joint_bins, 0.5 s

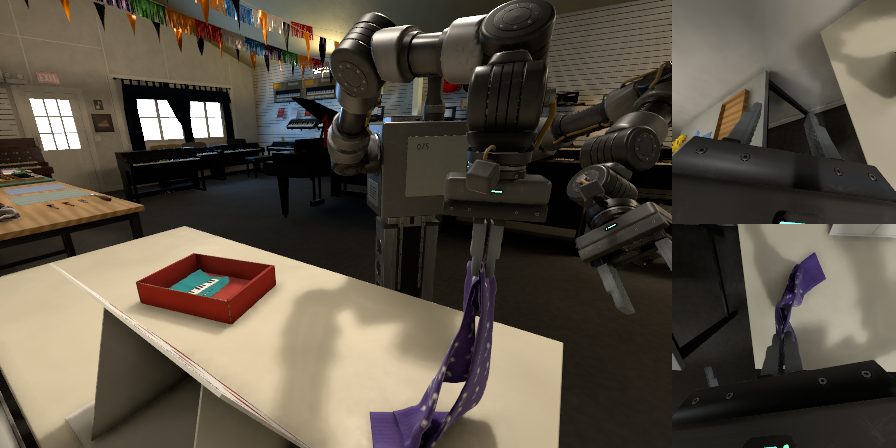R joints 123 8 -129 65 -74 44 -8, 629 -185 1070, 0 0 -100, -49 -87 0, 4. L joints 114 15 -125 104 -26 -39 -90, 681 26 1037, 81 -37 -47, -58 -36 -73, 60. Torso joints 686. Base. Camera 976 -432 1254, -94 14 -30, 15 99 -2

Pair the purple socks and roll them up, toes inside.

128 129 129 130 128 125 131 1 128 128 128 128 128 128 128 140 128 128 128 128
